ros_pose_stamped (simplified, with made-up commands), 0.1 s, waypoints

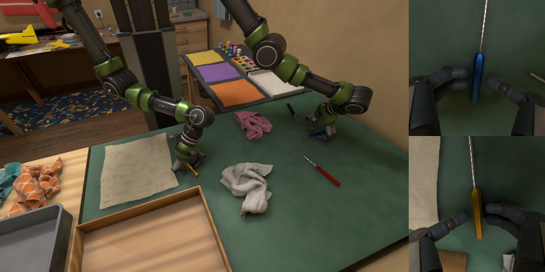R 419 61 0, 1 0 -100, -40 92 0, 27, tips 0 -22 128, 12 22 130, -12 22 130. L 391 650 0, 0 0 -100, -99 -17 0, 28, tips 0 23 129, 12 -22 131, -12 -22 131. Base. Camera 857 31 600, -70 15 -70, 25 97 -4
right_pose: {position: {x: 0.4194, y: 0.0613, z: -0.0004}, orientation: {x: -0.202, y: 0.979, z: 0.000, w: 0.003}}
right_gripper: {position: 0.0271}
right_thumb: {thumb_x: 0.0000, thumb_y: -0.0223, thumb_z: 0.1283}
right_index: {index_x: 0.0115, index_y: 0.0220, index_z: 0.1302}
right_middle: {middle_x: -0.0115, middle_y: 0.0220, middle_z: 0.1302}
left_pose: {position: {x: 0.3907, y: 0.6497, z: 0.0001}, orientation: {x: -0.765, y: 0.644, z: 0.001, w: 0.000}}
left_gripper: {position: 0.0275}
left_thumb: {thumb_x: 0.0000, thumb_y: 0.0228, thumb_z: 0.1287}
left_index: {index_x: 0.0115, index_y: -0.0218, index_z: 0.1308}
left_middle: {middle_x: -0.0115, middle_y: -0.0218, middle_z: 0.1308}
base: {forward: 0.0000, left: 0.0000, turn_left: 0.000}

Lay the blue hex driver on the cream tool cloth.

right_pose: {position: {x: 0.4187, y: 0.0616, z: -0.0029}, orientation: {x: -0.206, y: 0.979, z: 0.004, w: -0.001}}
right_gripper: {position: 0.0266}
right_thumb: {thumb_x: 0.0000, thumb_y: -0.0213, thumb_z: 0.1298}
right_index: {index_x: 0.0115, index_y: 0.0196, index_z: 0.1303}
right_middle: {middle_x: -0.0115, middle_y: 0.0196, middle_z: 0.1303}
left_pose: {position: {x: 0.3912, y: 0.6501, z: -0.0026}, orientation: {x: -0.765, y: 0.644, z: 0.000, w: 0.001}}
left_gripper: {position: 0.0261}
left_thumb: {thumb_x: 0.0000, thumb_y: 0.0209, thumb_z: 0.1301}
left_index: {index_x: 0.0115, index_y: -0.0195, index_z: 0.1309}
left_middle: {middle_x: -0.0115, middle_y: -0.0195, middle_z: 0.1309}
base: {forward: -0.0004, left: -0.0001, turn_left: 0.000}
